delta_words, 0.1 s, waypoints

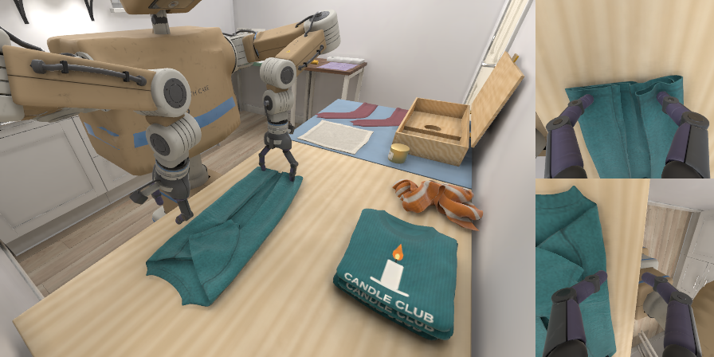R -239 390 438, -34 91 23, -75 -41 52, 50, tips 0 -34 146, 0 33 147. L 25 446 679, 0 100 0, 82 0 -57, 94, tips 0 56 146, 0 -55 147. Base. Camera 468, -1 57 82, 100 1 0

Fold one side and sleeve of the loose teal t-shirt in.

R right 0 open 1t500499500i500500500 L down 2 tipaway 0 open 1t500500500i500500500 B501500500
